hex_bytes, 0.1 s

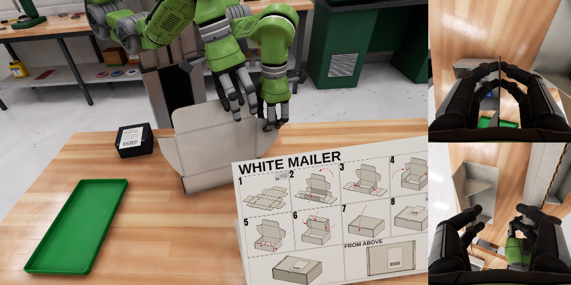R 25 291 470, 22 96 -19, -26 24 94, 59, tips 18 -38 146, 18 37 147, -18 37 147, -18 -38 146. L 116 409 554, 0 100 0, 26 0 -97, 0, tips 19 6 145, 18 -6 145, -18 -6 146, -18 6 146. Base. Camera 601, -6 63 77, 99 10 0

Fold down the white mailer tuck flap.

7FB8037FE800800800867800800800800800800800800800800800800800800800800800800FFF800800800800800800800800800800800800800800800
